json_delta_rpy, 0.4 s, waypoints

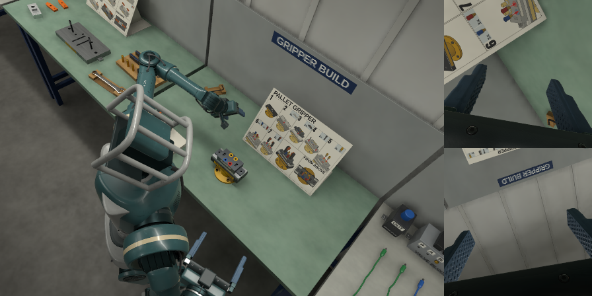R 217 -276 423, 67 74 -7, -73 67 8, 110. L 460 351 185, 63 19 -75, -76 36 -55, 72. Base. Camera 61 -501 1253, 23 53 -82, 96 -24 11

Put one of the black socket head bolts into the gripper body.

{"right": {"position": {"x": -0.6, "y": -0.6, "z": 0.0}}, "left": {"position": {"x": -0.5, "y": -0.5, "z": 0.5}}, "base": {"forward": -10.9, "left": -40.6, "turn_left": 9.0}}
